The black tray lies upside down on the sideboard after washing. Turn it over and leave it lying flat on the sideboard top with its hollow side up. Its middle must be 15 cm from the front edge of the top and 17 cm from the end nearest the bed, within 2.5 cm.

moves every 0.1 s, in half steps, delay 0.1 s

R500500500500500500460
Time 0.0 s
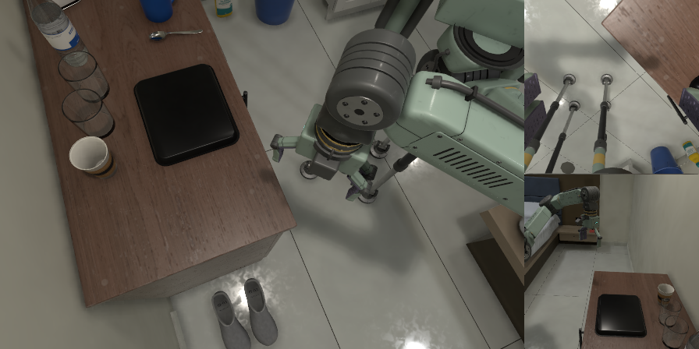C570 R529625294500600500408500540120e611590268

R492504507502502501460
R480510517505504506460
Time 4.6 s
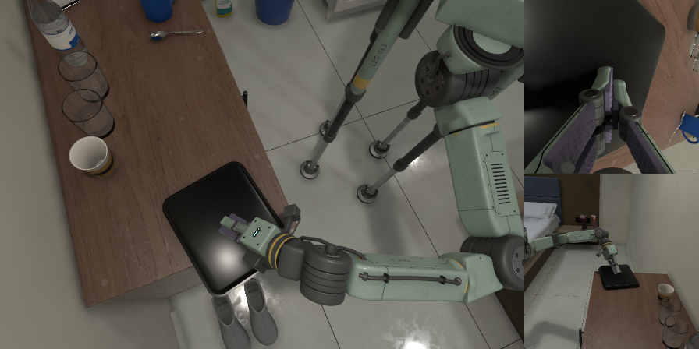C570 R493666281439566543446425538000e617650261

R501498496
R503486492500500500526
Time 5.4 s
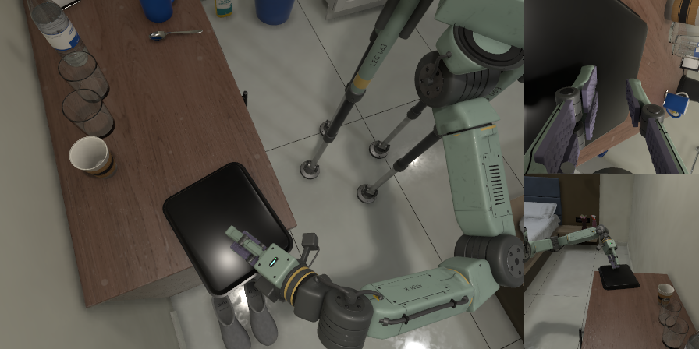C570 R500660269438551560461414533030e618658264

R538498438525522523500e478534509
R538498438525522523506
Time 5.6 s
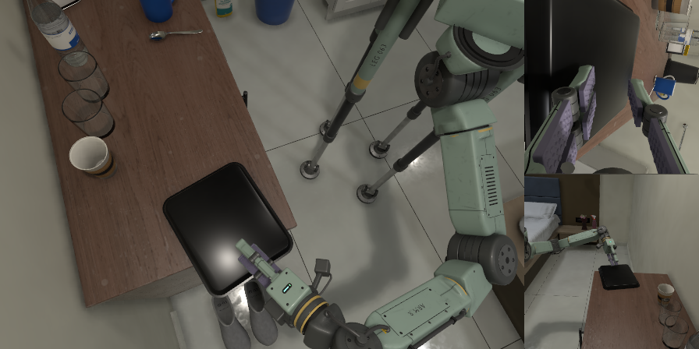C570 R505660262439539569472408527032e617662265

R537502443523522522500
R535506446523520522500
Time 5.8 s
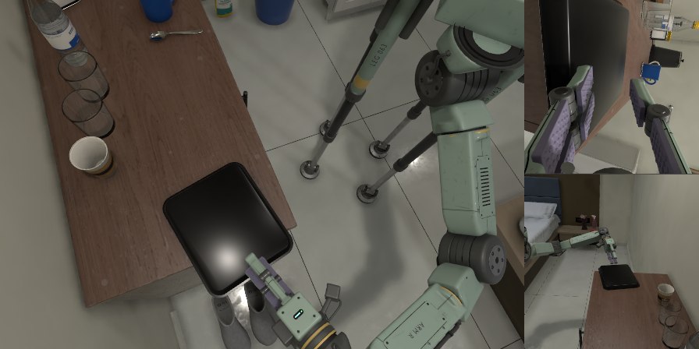C570 R509660256442528576481404521038e613664265

R525516459526516522500
R516528475529510521500
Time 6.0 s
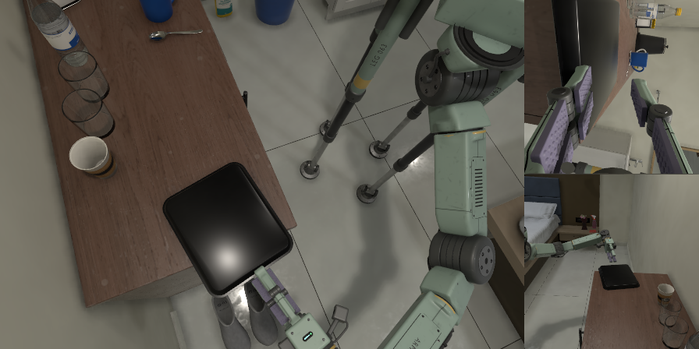C570 R512661251444516581491401513038e608666265

R506542492532506521500
R501548498533502522500
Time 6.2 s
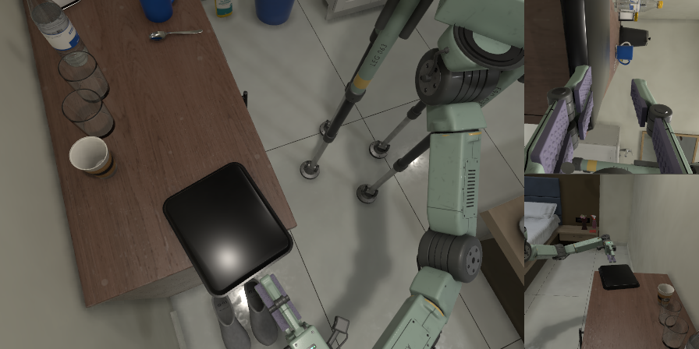C570 R513665250445503584498400502038e605670267

R498552503532500521500
R498546503530500520500e473540523
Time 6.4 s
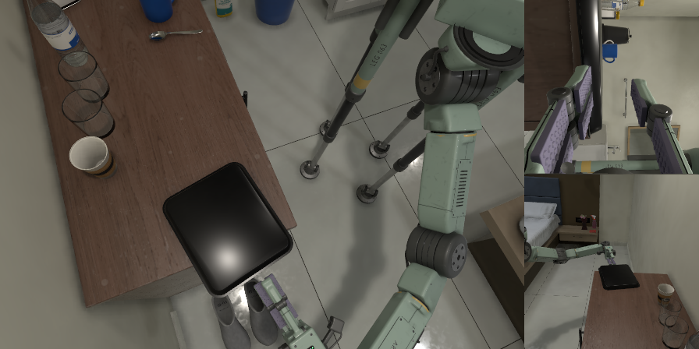C570 R513670250446489583506401491038e602676270

R498536503524500515500
R499524502516500509500
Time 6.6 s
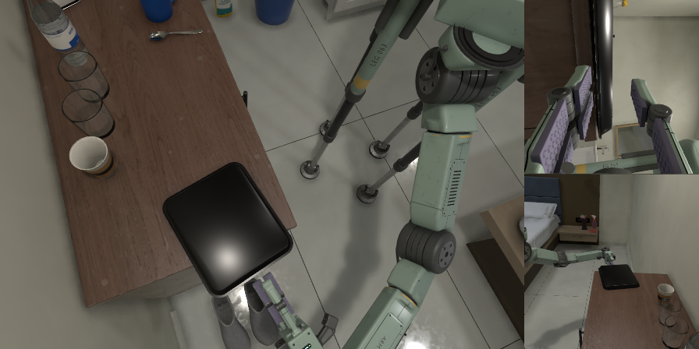C570 R512674250447478582512403481038e599679272

R500512500
hold
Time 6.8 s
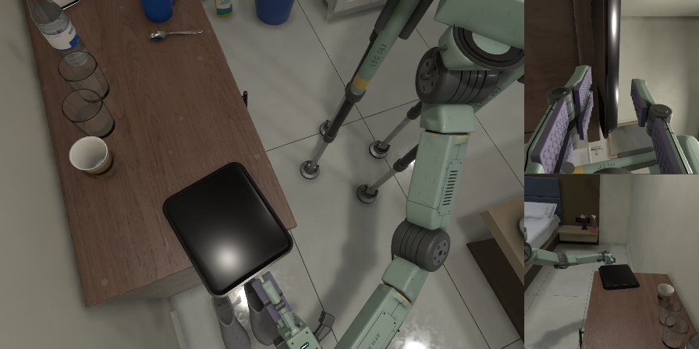C570 R513676250447474581514403478038e598680273

R499500502
hold
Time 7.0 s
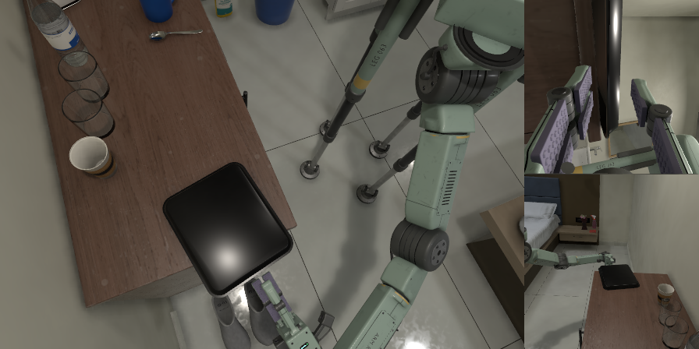C570 R512676250447474581514403478038e598680273

R499500502
R495498506
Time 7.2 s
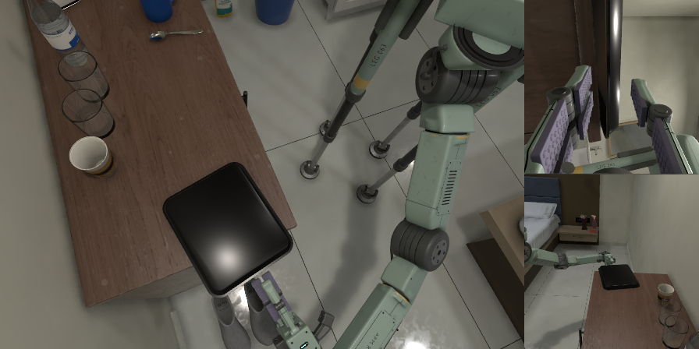C570 R512676251447474581514403478038e598680273

R489494515
R481490529
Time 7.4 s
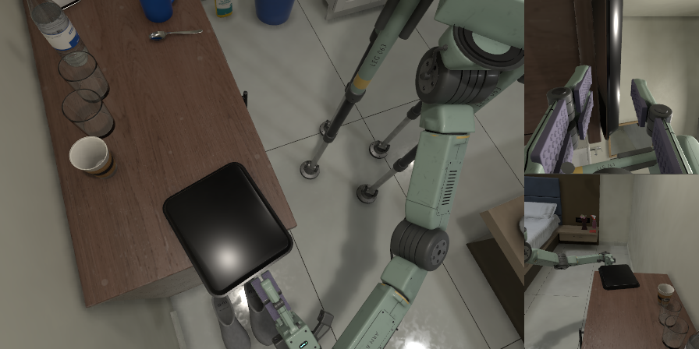C570 R511675252447474581514403478038e599681273

R476488539
R471486546
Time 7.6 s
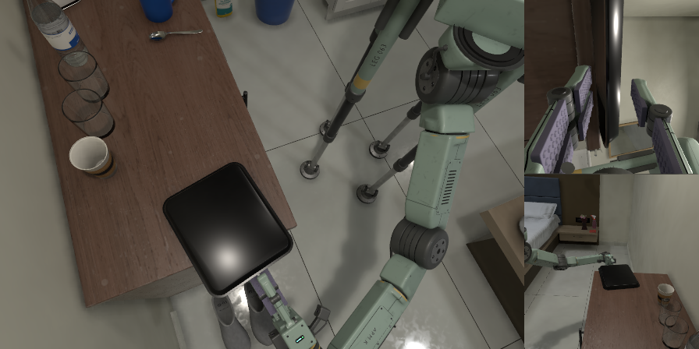C570 R509674256447474581514403479038e600683275

R474486543500500500462
R478488533
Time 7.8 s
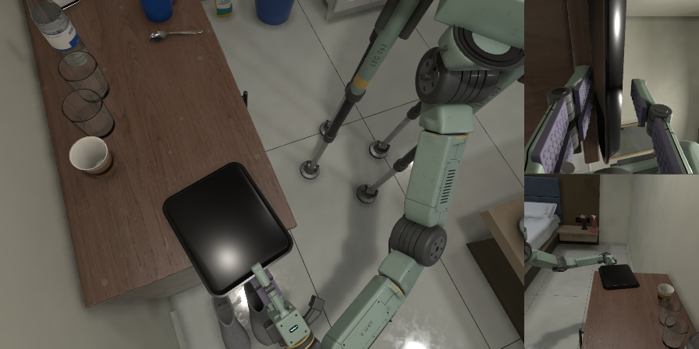C570 R506672260447474581514403479038e600686277

R486494522
Re503500500
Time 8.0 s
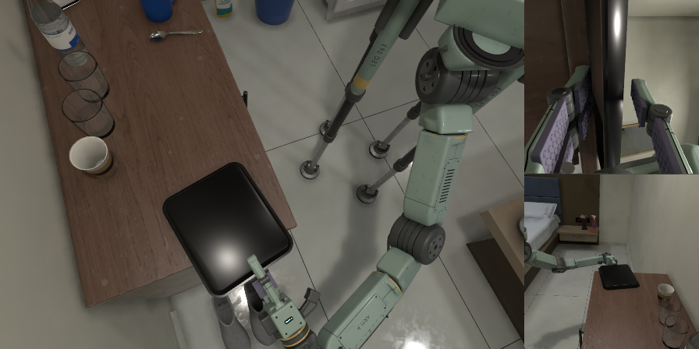C570 R504672263447475581514403479038e600687277

R498500503
hold
